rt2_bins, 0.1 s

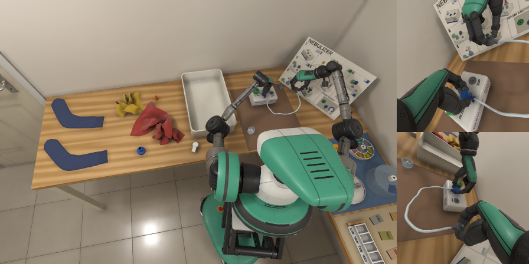R 661 -207 991, 1 1 -100, 29 96 1, 17, tips 16 29 124, 23 61 125, 6 61 125, -10 43 56, -22 42 51. L 649 -36 952, -4 -8 -100, -89 46 0, 17, tips 15 -28 125, 25 -60 126, 6 -61 125, -10 -43 56, -22 -42 51. Base. Camera -221 299 1997, 47 3 -88, 9 -100 1

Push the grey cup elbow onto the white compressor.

0 128 128 128 128 128 128 250 128 128 128 128 128 128 128 128 128 128 128 128 128 128 128 128 128 128 128 128 128 207 128 128 128 128 128 128 128 127 128 128 128 128 128 128 128 128 128 128
